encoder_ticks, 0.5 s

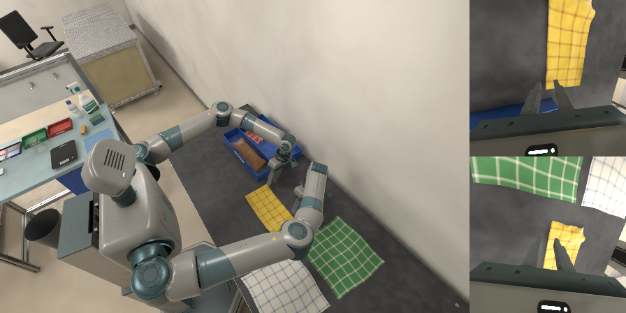R joints 81 8 -97 57 99 -94 -51, 651 -49 63, -33 -6 -94, -93 -17 33, 32. L joints 85 25 -104 75 108 -84 -23, 613 147 61, -35 -6 -94, -88 -32 35, 32. Torso joints 751. Base. Camera 320 -497 1150, 12 63 -77, 93 -35 -13
2974,2136,947,2697,3173,982,1469,32,3018,2332,862,2906,3273,1094,1787,32,751,0,0,2048

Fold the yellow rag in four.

3001,2234,955,2823,3141,1019,1495,36,3056,2349,838,3030,3217,1163,2140,35,752,0,0,2048
